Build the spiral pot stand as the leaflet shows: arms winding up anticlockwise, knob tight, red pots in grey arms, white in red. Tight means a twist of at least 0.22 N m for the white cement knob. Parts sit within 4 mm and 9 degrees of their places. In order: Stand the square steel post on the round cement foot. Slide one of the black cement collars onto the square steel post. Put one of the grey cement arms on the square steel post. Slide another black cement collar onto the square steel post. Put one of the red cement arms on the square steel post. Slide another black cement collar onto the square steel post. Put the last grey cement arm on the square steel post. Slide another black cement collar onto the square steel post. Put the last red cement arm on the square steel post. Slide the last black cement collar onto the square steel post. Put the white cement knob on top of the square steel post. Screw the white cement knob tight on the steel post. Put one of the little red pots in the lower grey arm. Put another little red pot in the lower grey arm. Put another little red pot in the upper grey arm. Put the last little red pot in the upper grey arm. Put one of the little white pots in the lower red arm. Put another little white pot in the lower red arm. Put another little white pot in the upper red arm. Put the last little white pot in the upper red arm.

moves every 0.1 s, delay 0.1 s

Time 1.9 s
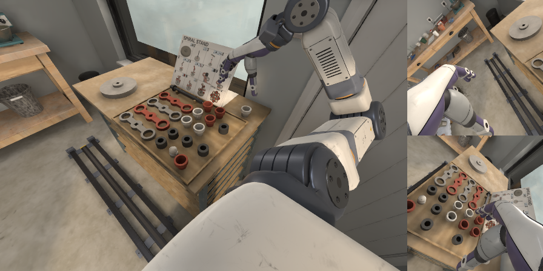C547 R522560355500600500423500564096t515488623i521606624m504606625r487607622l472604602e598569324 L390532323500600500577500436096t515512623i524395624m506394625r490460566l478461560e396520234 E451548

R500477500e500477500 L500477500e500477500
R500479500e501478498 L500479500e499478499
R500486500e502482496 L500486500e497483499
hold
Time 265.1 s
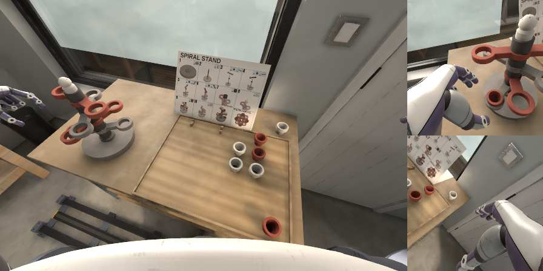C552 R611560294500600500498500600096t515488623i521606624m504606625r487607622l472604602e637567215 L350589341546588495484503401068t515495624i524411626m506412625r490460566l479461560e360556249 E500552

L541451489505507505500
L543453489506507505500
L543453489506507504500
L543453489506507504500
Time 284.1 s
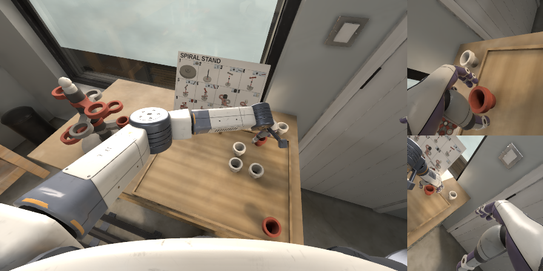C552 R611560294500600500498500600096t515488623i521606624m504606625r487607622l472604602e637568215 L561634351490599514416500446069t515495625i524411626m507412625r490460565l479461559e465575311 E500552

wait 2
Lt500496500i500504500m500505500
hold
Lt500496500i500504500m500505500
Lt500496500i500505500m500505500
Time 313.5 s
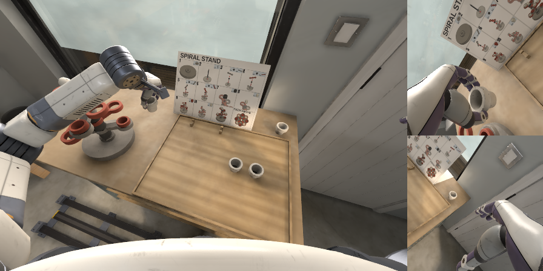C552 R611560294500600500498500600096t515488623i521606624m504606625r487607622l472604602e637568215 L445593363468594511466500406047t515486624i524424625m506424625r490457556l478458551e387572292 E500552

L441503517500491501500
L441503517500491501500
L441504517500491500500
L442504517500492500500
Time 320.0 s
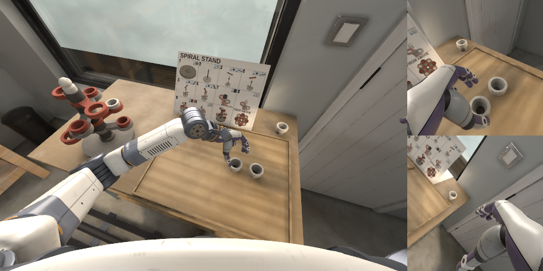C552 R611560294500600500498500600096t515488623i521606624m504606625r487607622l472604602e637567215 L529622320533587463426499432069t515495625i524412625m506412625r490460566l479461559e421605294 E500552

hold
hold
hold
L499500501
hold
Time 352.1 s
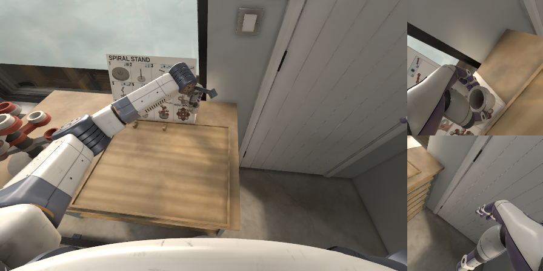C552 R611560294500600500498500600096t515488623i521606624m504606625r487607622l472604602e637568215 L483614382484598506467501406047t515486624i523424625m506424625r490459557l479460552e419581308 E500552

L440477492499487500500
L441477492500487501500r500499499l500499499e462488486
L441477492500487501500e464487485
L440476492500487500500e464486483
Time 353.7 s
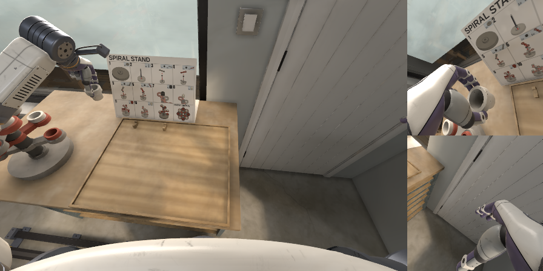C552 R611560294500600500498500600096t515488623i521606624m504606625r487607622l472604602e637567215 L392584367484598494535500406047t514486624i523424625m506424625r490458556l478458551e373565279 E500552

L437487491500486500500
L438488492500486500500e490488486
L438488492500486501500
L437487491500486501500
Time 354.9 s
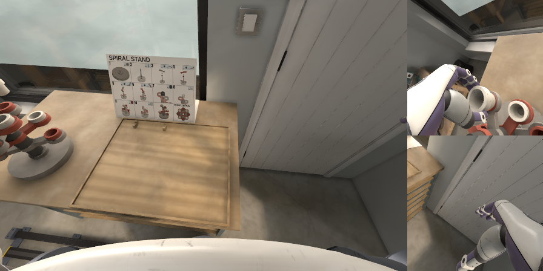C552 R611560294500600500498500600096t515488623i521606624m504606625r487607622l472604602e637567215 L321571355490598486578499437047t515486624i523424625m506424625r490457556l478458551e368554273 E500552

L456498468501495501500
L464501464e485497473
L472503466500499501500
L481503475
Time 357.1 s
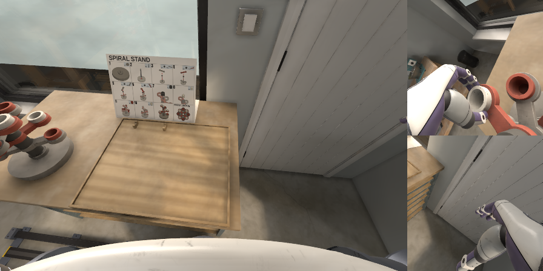C552 R611560294500600500498500600096t515488623i521606624m504606625r487607622l472604602e637567215 L302581338491598485582499442049t515487624i524423625m506424625r490457556l478458551e363555260 E500552

Lt500509500i500489500m500488500r500501502l500501501
Lt500517500i500482500m500481500r500502504l500500503
Lt500512500i500486500m500485500r500501503l500501504
Lr500501506l501503504
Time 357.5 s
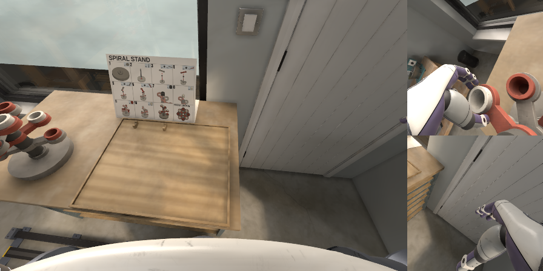C552 R611560294500600500498500600096t515488623i521606624m504606625r487607622l472604602e637568215 L302581338491598485582499442069t515496625i524412626m506412626r490458558l478459552e363555260 E500552

Lt500500499l501502505
Lt500499500r500501505
Lr500500502
Lr500500502l500500502
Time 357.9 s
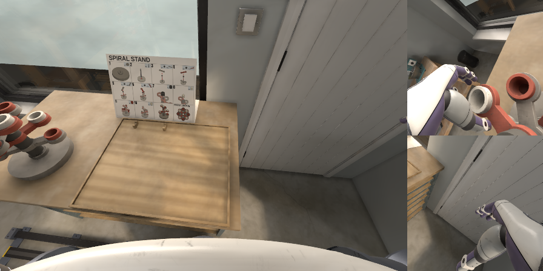C552 R611560294500600500498500600096t515488623i521606624m504606625r487607622l472604602e637568215 L302581338491598485582499442082t515502624i524405625m506404625r490459564l479461558e363555260 E500552

hold
hold
L499494495
L498484485
L499472475
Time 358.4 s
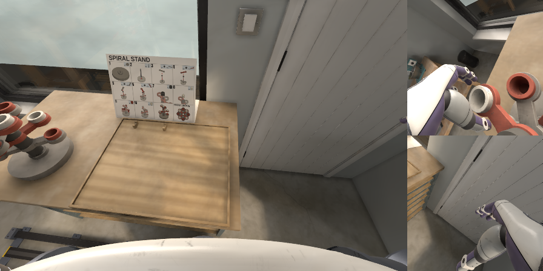C552 R611560294500600500498500600096t515488623i521606624m504606625r487607622l472604602e637568215 L302580337491598485582499442082t515502625i524405625m506404625r490459566l478461560e363555260 E500552

L501463469
L506455468
L509450469
L512446470
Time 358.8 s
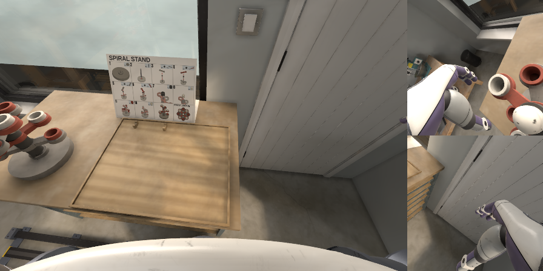C552 R611560294500600500498500600096t515488623i521606624m504606625r487607622l472604602e637568215 L303565326490598486582499442082t515502625i524405625m506404625r490459566l478461560e360552252 E500552

L512446470
L512446469
L512446467
L509452464
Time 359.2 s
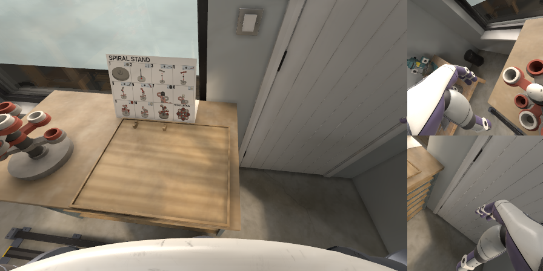C552 R611560294500600500498500600096t515488623i521606624m504606625r487607622l472604602e637568215 L308545315490599486582500442082t515502625i524405625m506404625r490459566l478461560e360548249 E500552

L503463457
L493488456
L484518462
L477543472
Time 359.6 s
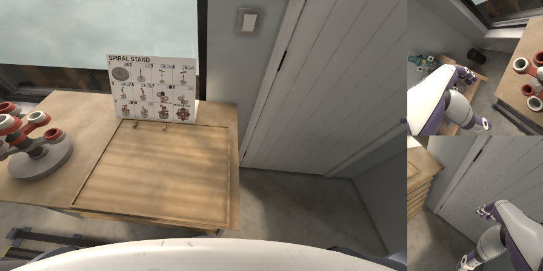C552 R611560294500600500498500600096t515488623i521606624m504606625r487607622l472604602e636567215 L308534299490598486582500442082t515502625i524405625m506404625r490459566l478461560e359546245 E500552

L475555480e498499440
L476558486e502498450
L477559489
L478557486
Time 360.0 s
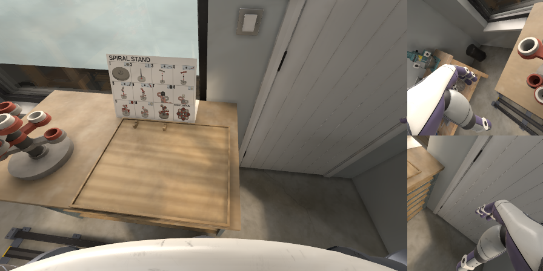C552 R611560294500600500498500600096t515488623i521606624m504606625r487607622l472604602e637568215 L299554292490598485582499442082t515502625i524405625m506404625r490459566l478461560e359546224 E500552

L481554481
L490543475
L502526470
L508510474501500500500
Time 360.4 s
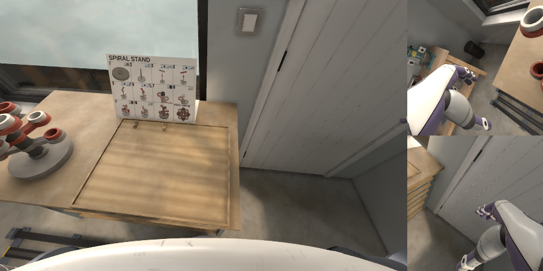C552 R611560294500600500498500600096t515488623i521606624m504606625r487607622l472604602e637568215 L294573284491598485582499442082t515502625i524405625m506404625r490459566l478461560e361545211 E500552

L507502485
hold
hold
hold
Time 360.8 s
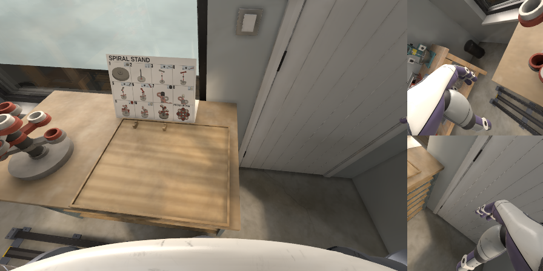C552 R611560294500600500498500600096t515488623i521606624m504606625r487607622l472604602e637568215 L296574279491599486582499442082t515502625i524405625m506404625r490459566l478461560e363544203 E500552

hold
hold
L500499499
L500499499
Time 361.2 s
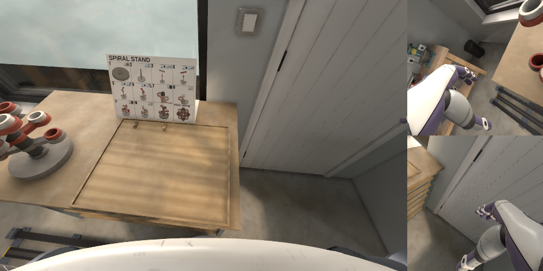C552 R611560294500600500498500600096t515488623i521606624m504606625r487607622l472604602e637568215 L296574279491599486582499442082t515502625i524405625m506404625r490459566l478461560e363544203 E500552

hold
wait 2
E508497
E532489
E562479
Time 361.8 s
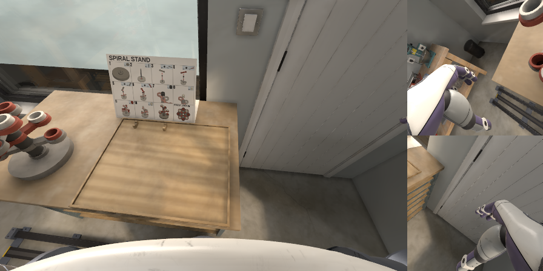C551 R611560293500600500498500600096t515488623i521606624m504606625r487607622l472604602e637568214 L296574279491599486582499442082t515502625i524405625m506404625r490459566l478461560e363544204 E500552

E585472
E587471
E566478
hold
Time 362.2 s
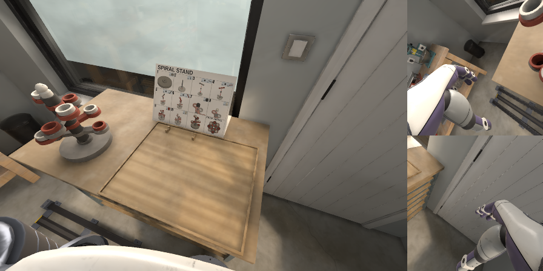C546 R625562259500600500526500597096t515488623i521606624m504606625r487607622l472604602e627570176 L318576332487599489562499422082t515502625i524405625m506404625r490459566l478461560e362546241 E516547

hold
hold
hold
hold
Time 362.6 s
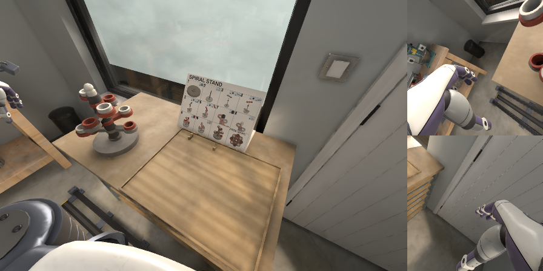C544 R628563242500600500538500592096t515488623i521606624m504606625r487607622l472604602e620571159 L333577354486599490552499414082t515502625i524405625m506404625r490459566l478461560e365547258 E524544

hold
hold
hold
hold
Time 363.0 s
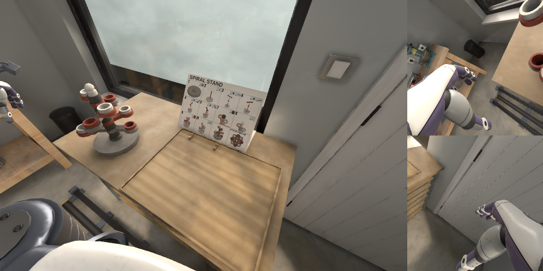C544 R628563241500600500539500592096t515488623i521606624m504606625r487607622l472604602e620571159 L334577354486599490552499414082t515502625i524405625m506404625r490459566l478461560e365547258 E524544

hold
hold
hold
hold
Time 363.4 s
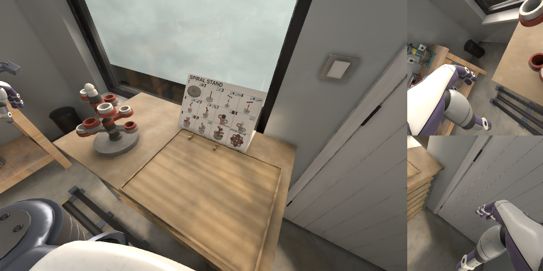C544 R628563241500600500539500592096t515488623i521606624m504606625r487607622l472604602e620571159 L334577354486599490552499414082t515502625i524405625m506404625r490459566l478461560e365547258 E524544

done
